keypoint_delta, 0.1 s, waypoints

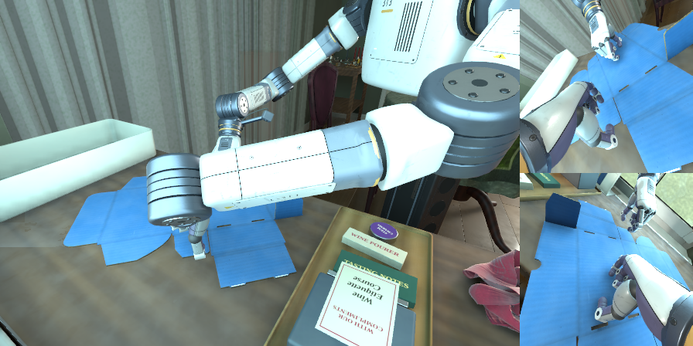R -59 369 606, 13 99 -3, -26 0 -96, 30, tips 16 16 107, 16 78 108, 6 44 74, -10 40 66, -22 39 60. L -108 345 383, -3 99 10, 26 10 -96, 30, tips 16 -16 107, 16 -78 107, 6 -44 74, -10 -40 66, -22 -39 60. Camera 1099, 1 47 88, 100 -2 0

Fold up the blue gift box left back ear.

R499514502504500503502499494t498500501i500500500m500500499r500500499l500500500 L497524500502500500502500500t500500500i500500500m500500500r500500500l500500500
